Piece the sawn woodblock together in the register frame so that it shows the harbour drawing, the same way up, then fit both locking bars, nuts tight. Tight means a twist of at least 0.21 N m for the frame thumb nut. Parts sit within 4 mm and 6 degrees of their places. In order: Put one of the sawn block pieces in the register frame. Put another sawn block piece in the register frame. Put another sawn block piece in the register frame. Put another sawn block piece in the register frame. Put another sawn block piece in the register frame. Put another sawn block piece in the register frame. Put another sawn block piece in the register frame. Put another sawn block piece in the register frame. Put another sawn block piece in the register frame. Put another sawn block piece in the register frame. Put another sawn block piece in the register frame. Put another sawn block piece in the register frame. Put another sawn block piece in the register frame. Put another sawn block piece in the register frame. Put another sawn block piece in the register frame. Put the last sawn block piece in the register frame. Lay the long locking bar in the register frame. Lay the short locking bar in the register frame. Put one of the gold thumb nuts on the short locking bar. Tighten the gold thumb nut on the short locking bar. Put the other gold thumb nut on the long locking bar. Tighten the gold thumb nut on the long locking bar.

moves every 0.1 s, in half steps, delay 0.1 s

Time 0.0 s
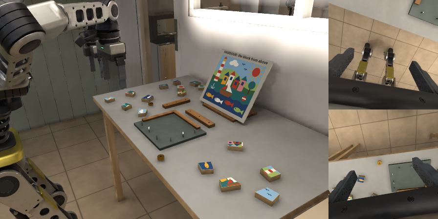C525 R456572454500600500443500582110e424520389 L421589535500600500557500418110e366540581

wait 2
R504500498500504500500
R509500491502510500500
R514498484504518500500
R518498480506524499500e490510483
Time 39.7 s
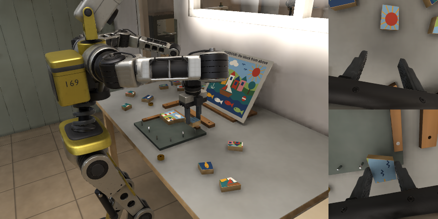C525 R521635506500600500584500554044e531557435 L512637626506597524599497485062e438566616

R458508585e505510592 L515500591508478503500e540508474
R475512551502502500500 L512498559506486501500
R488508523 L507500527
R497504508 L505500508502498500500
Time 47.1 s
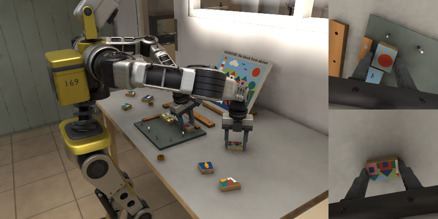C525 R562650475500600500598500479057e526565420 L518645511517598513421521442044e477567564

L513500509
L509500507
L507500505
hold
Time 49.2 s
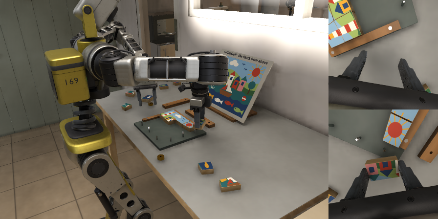C525 R527636499500600500531500595057e530557430 L469637555506598480401508514063e431556619

R423498554500408500500 L396500585491546511500e351514517
R427498552500412500500e510494573 L400500583493544513500e360524504
R434498545500420502500e505492570 L407500578495542513500
R453506533500442502500 L428500560497532510500
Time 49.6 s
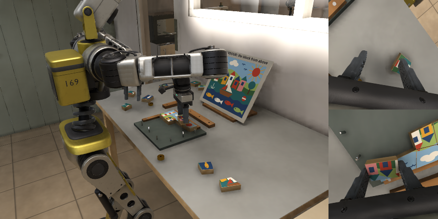C525 R511636511501600500464500593057e533558445 L448636572491596475410503544063e399558623

R472512519500466500500 L454500539499520508500
R489510509500486500500 L478500520501510506500
R496506504 L491502511
R500502500502500502500
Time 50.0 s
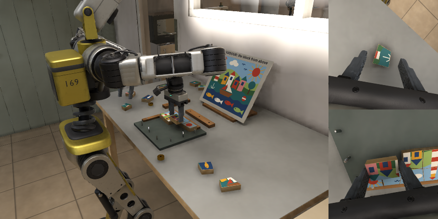C525 R506638515500600500444501583057e533558453 L439636579484595475417500556063e386561621

R500500500
R500500500500500500500
L500500500
R500502500 L500504500
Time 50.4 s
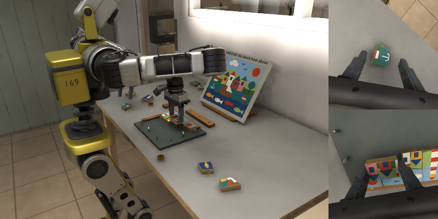C525 R505638515500600500444500583057e533558453 L439636580483595475417500556063e386561621

R500514500 L500522500
R500530500 L502542500
R500536500 L502552500
R500534502 L502550500
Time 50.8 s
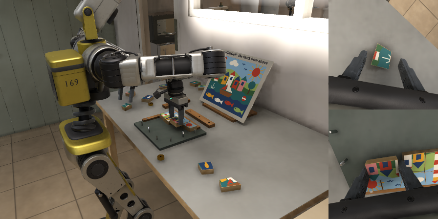C525 R505642515500600500444500583057e533560453 L439642580483595475417500556063e388562622

R502524502 L500538498
R502514502 L500524500e504514500
R502506502 L500512500e498514498
L500506500e494512499
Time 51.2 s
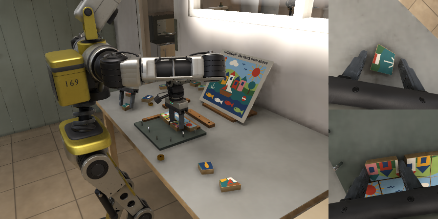C525 R506647515500600500444500583057e533563455 L439650579483595475417500556063e391564622

Le498502500
R500502500
hold
R500500500500500500504 L500500500500500500478
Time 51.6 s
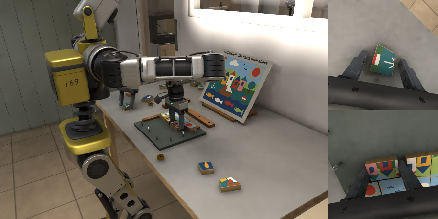C525 R506647515500600500444500583057e533563455 L439650579483595475417500556063e391565622

hold
hold
hold
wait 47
R500496500509500505500
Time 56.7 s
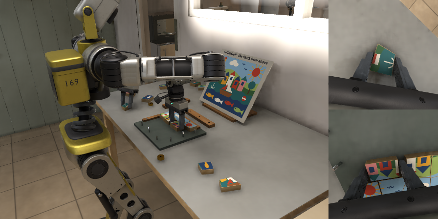C525 R506647515500600500444500583061e533563455 L439650579483595475417500556041e391565622

R500492500517500510500
R500490498517500512500
R500492500515500511500
R498494502
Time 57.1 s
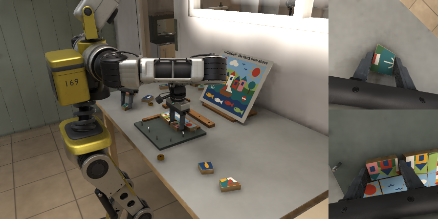C525 R506646515494599509444489582061e533564448 L439650579483595475417500556041e391565622

R494498503502500502500
R493500507
R491500511
R493500513
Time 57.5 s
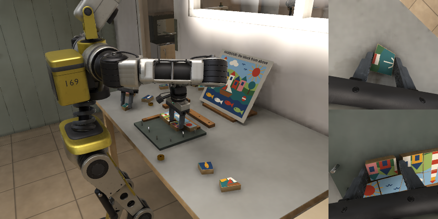C525 R505645516491599513445485582061e533564446 L439650579483595475417500556041e391565622

R495500513
R497500508
hold
R498500500
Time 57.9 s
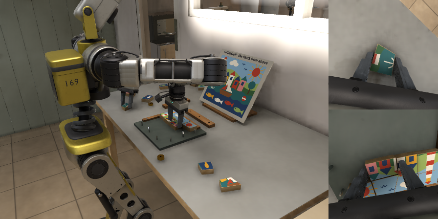C525 R504645518491599513445485582061e533565449 L439650579483595475417500556041e391565622

hold
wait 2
L500500500500500500496
hold
hold
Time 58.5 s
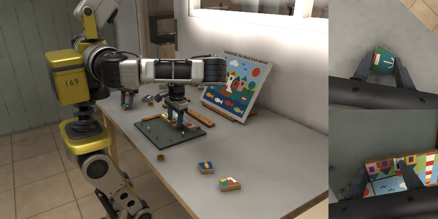C525 R503645518491599513445485582061e533565449 L439650579483595475417500556041e391565622

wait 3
R502492498 L500478500500502500496
R504482496 L504456498500498500509
R507466485500502500500 L516440480500486500500
R513458469500504500500 L534438458500472500500
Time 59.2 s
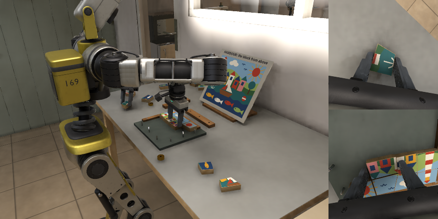C525 R504643518491599513445485582061e533564448 L440646579484596475417500555040e389564622

R529470433498508498500e488476425 L557458432500454500500
R542488399496512498500e477480390 L575484412500440500500
R548498382496514498500 L584498401498432500500
R548500380494514497500 L586498399498430500500e626506493
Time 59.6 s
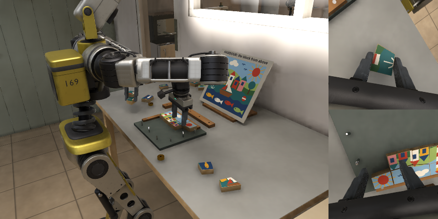C525 R509637504493599512449486585061e530559432 L451637566492596472404500527041e401563624

R548500380494514497500 L586498401500430498500e629508483
R548500380494516499500 L587498405500430498500e627516469
R550500378494516499500 L579498409498434498500e618518458
R550500380494514497500 L570500422498442498500
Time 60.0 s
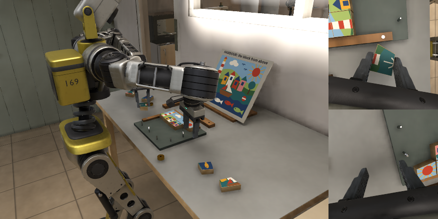C525 R520637479496599509459490591061e517560405 L469636545507596472403500476041e428565620

R550500380494514497500 L551506447500460498500
R550500378492514499500 L529512469500476500500
R548498378492516499500 L513510487
R548498380494516499500 L504506496500496500500
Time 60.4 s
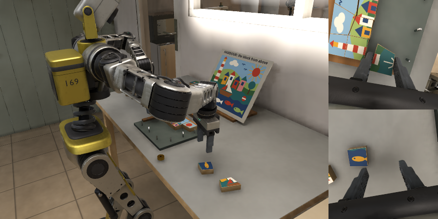C525 R530637453498600506469494595061e498563388 L480637533515596475415500447041e445569611

R548500382494514499500e445516475
R547500389494514499500e460516484
R536500416494510499500
R523498445496506498500
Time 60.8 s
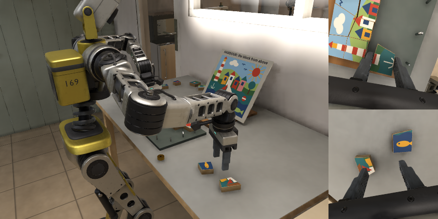C525 R540637428499600502480498598061e485567382 L480638532516596475416500446041e445570611

R513498472
R507500489498502498500
hold
R500500500
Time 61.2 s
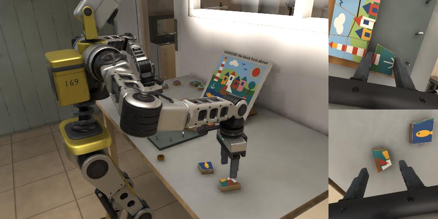C525 R543636420500600500482500598061e484567382 L480638532516596475416500446041e445570611

hold
hold
R500522498 L502516502500498500507
R502544498 L504530504500496500500
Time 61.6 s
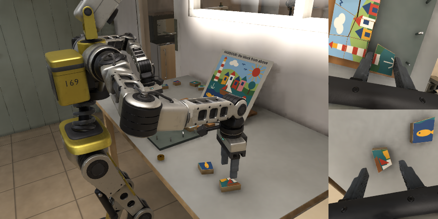C525 R543637420500600500483500598061e483567382 L481638532516596475416500446041e445570611

R502554498 L502536502
R502550498 L500532500
R500538498500500500500 L502524500
R500524500 L502516502
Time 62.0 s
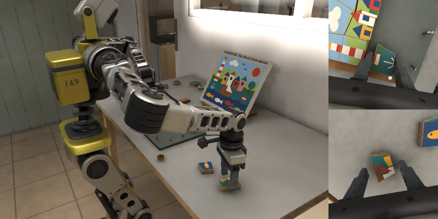C525 R543648419500600500483500598061e487566383 L481646533516596476417500444040e445574610

R500512500
R500506500500500500477 L500502500500500500510
L500500500500500500504
hold
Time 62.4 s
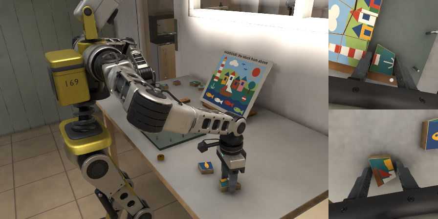C525 R543650419500600500483500598039e488565384 L481647533516596476417500444050e445575610

hold
L500500500502500500500
L500496500520498498500
L500492500540496496500
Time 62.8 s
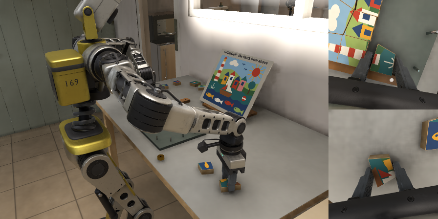C525 R543650419500600500483500598039e488565384 L481647533516596478417501444044e445575610

L500488498550492497500
L500490500546490499500e579482424
L500494504528488501500
L503498506510486501500
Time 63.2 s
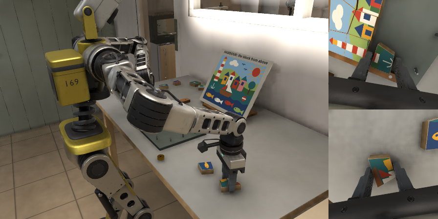C525 R543650419500600500483500598039e488565384 L481645533518598511420521443044e461572597

L507500507
L511500509
L513500509
L511500509
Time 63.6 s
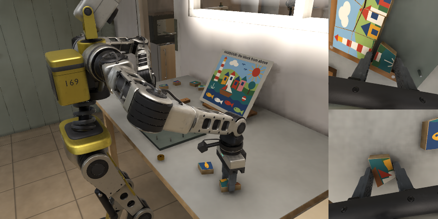C525 R543650419500600500483500598039e488565384 L483645535517598513423522439044e462572596

hold
L502500502
hold
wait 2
R500474500 L498494500
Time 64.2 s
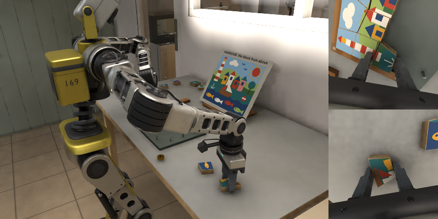C525 R543650419500600500483500598039e488565384 L484645535517598513423522439044e462571596

R497450506500502500500 L496484500
R483438532500512500500 L491466509500502502500
R464444562500524500500 L487456528500508502500
R449464592500536500500e509506505 L472468561496522504500
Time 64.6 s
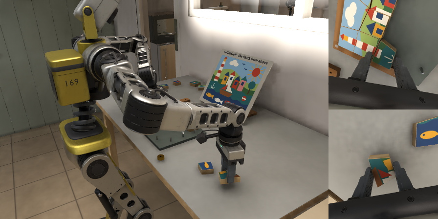C525 R542642422500600500486500599039e486565383 L483641536517598513423522440044e461569597

R437486611500542500500 L455488593497532506529
R432496622500544500500 L447498610497538506500
R430500622500546502500 L447500614497540506500e351470580
R432500620500546502500 L445500614497540508500e343470560
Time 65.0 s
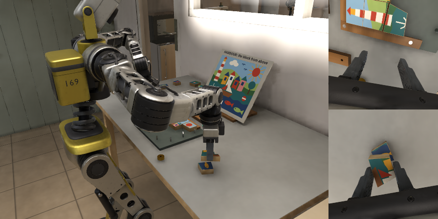C525 R530637444501600500515500599039e492565385 L475637554516598508411517457074e441563614

R432500620502546500500 L445500614499540508500
R432500622502548500500 L445500614499540508500
R432498622502548502500 L443500614499540508500
R432498622502546502500e595492641 L444498616501540508500
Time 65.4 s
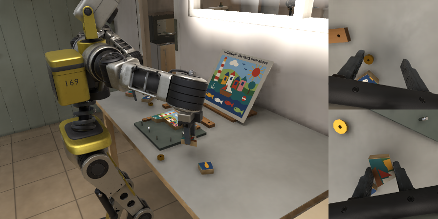C525 R515637470501600499547500588039e513561401 L463637578512599501402512485073e407558624

R432500622502546500500e580498657 L444498616503540508500
R432500624502546500500e561508667 L446500616503540508500
R434500621500546502500e539514665 L446500616501540510500
R436498619500546502500 L447500612503540508500
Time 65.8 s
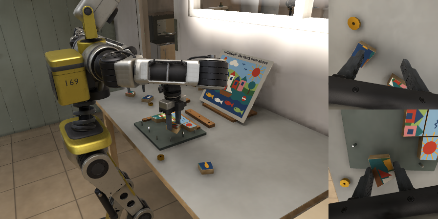C525 R500636496501600500574500568039e531561434 L451637603506600499401506513073e381561620

R439500611502544500500 L450500604503536508500
R452506583502532500500 L462498578503528506500
R473512549502518502500 L477498549502518504500
R488510523502510502500 L488500523502510502500
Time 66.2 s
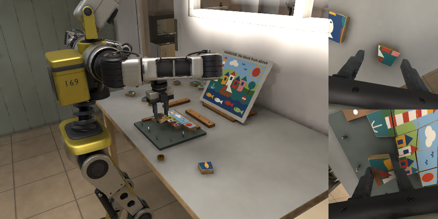C525 R488637518500600499590500543039e532565464 L441636624501600499407501538073e372563616

L497500510
R500502504
hold
hold
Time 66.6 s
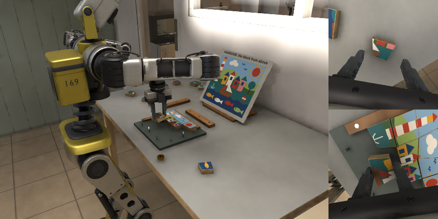C525 R486638521500600500592500539039e531567467 L440636628500600499409500542073e371564616

hold
R498516502 L500520498
R499530506500498500500 L502542498
R499536506 L502554498
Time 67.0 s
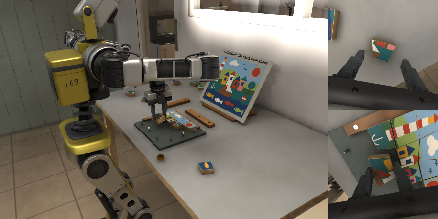C525 R486640522500600500592500539039e531568467 L440639627500600500409500542073e371563616

R500534504 L502552500
R500524500 L502538500
R502514500 L500524500
R502508500 L500512500
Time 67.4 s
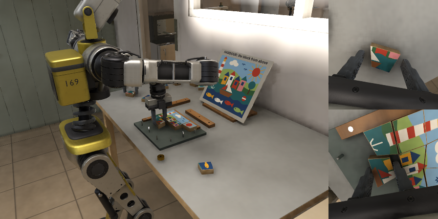C525 R486646522500600500592500540039e530572469 L440649627500600500409500542073e375563618

L500506500
hold
hold
R500500500500500500503 L500500500500500500478
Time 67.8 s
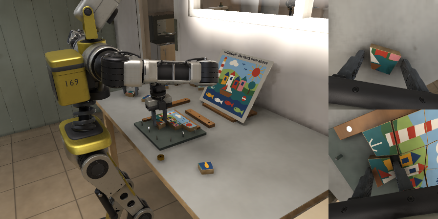C525 R487647522500600500592500540039e530572469 L440650627500600500409500542073e376563618

hold
hold
hold
R500500500502500498500
R500496500505500485500
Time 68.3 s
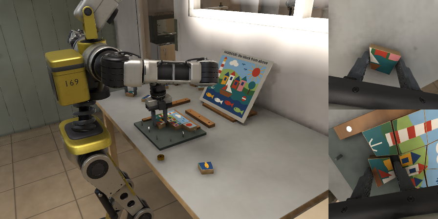C525 R487647522500600500592500540042e530572469 L440650627500600500409500542053e376563618

R500490500509500475500
R498488500513500472500e495486527
R498490500512500477500e495490525
R502494500507500485500e496494517
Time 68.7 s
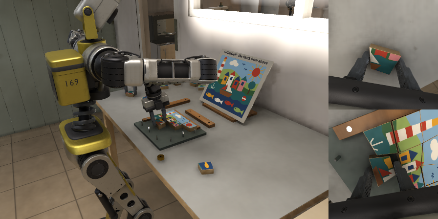C525 R486646522514599506590484540042e530571472 L440650627500600500409500542053e376563618

R504498500
R510500503
R515500507
R515500507
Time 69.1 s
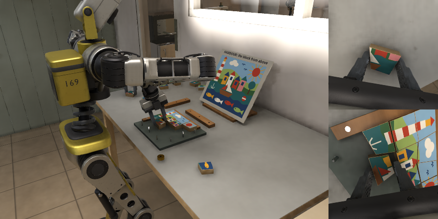C525 R487645523521597509589477539042e529570474 L440650627500600500409500542053e376564618

R513500507
R509500505
R504500502
hold
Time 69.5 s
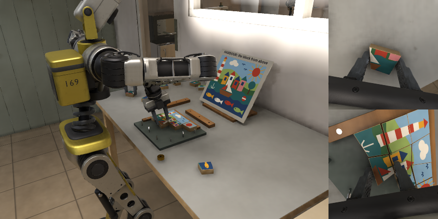C525 R490645524521597509589478539042e530569473 L440650627500600500409500542052e376564618

hold
R498492500 L500474498
R498482496 L503448494500496500500
R508466483498502502500 L515438466500480500500
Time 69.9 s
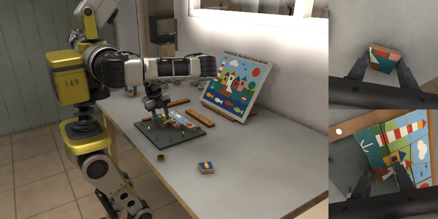C525 R490644524521597509589477539042e530569473 L440646627500600500409500542052e375564618

R525456465498502504500 L532444436500460500500
R550466437497500506500 L547464407500442502500
R569484410495500509500 L555486388500430502500
R578494397495500511500e498474341 L558498381500426500500e589484525
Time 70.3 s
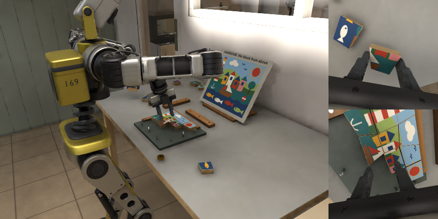C525 R497636514517598507590481539042e533563461 L448637612500600500400500510052e377563618

R578494397495500513500e480476341 L556500384500426500500e605482523
R576494398495500511500e462484347 L556500384500424500500e622488518
R578496395495500511500e447492359 L556502380498424500500e633492506
R582496395495500511500 L560498377498422498500
